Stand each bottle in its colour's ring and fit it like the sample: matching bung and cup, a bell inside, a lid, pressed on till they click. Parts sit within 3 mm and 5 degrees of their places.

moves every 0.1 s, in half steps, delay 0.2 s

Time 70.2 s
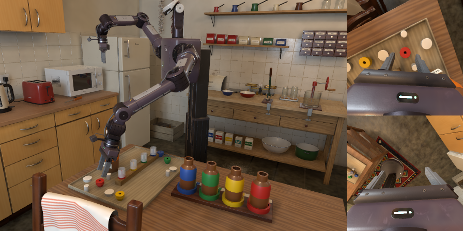C517 R378542694500600500466500594110e442468734 L426645492470593481447500585057e509544527

hold
hold
L498508499
L494518498
L492532497
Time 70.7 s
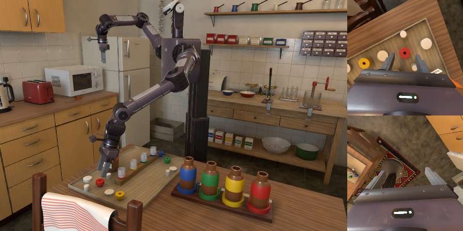C517 R378542694500600500466500594110e442468734 L425645491470594482448500585057e508545528

L492542497
L494536498
L499526502499500502473
L502514501
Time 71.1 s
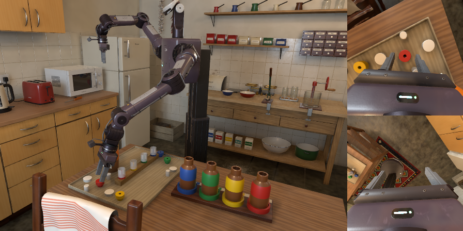C517 R378542694500600500466500594110e442468734 L424652491470594482448500585057e503548530

L504508501
hold
hold
hold
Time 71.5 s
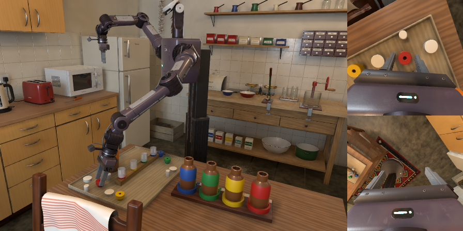C517 R378542694500600500466500594110e442468734 L423656490469593482448500585045e502551532

hold
L501500503500500500493
hold
hold
hold
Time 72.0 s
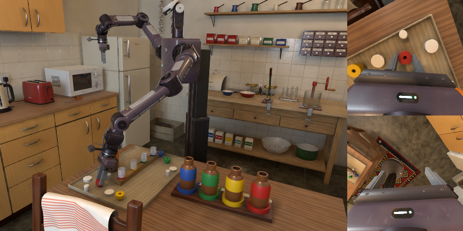C517 R378542694500600500466500594110e442468734 L423656490469593482448500585036e502551532

L502490501500500500490
L504478501
L513462499
L527452497
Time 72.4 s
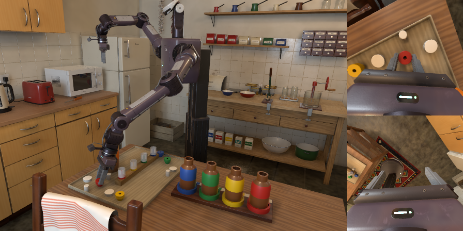C517 R378542694500600500466500594110e442468734 L423654490469593482448500585036e503549531

L551452489500498500500
L573462483500496500500
L588468478501494498500
L594468477501490498500
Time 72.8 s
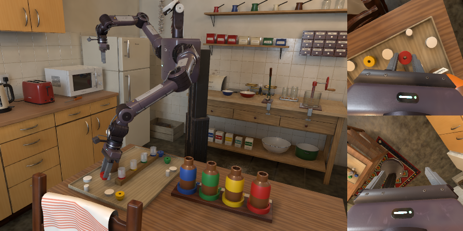C517 R378542694500600500466500594110e442468734 L432644488470593481447500585036e512544527

L596470477503488499500
L596470477503488499500
L595468479501486498500
L595468479502486497500
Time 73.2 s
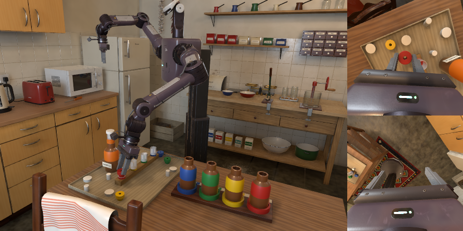C517 R378542694500600500466500594110e442468734 L453637483472594480441500580036e529535524

L596470477502486497500
L596470477501486498500
L595470479501486498500
L594468477501486498500
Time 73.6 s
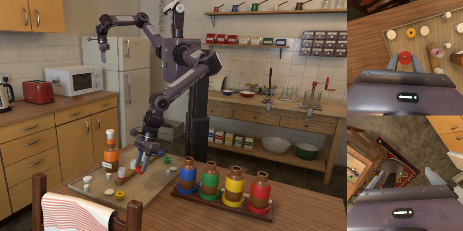C517 R378542694500600500466500594110e442468734 L474630477476595478432500574036e543525525

L596468477502486497500e545464519
L596468477501486498500
L595470479501486498500
L595470479501486498500
